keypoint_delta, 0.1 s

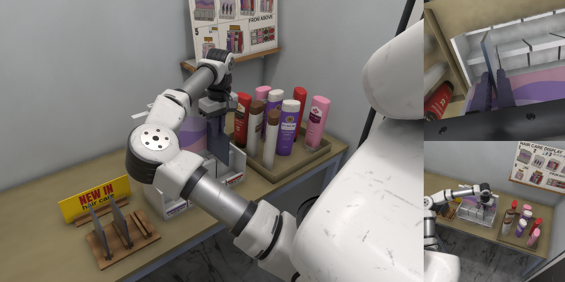R 19 502 781, -1 100 2, -81 1 -59, 10. Base. Camera 701, 0 57 82, 100 0 0

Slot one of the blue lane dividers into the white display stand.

R500500500496500497504500503
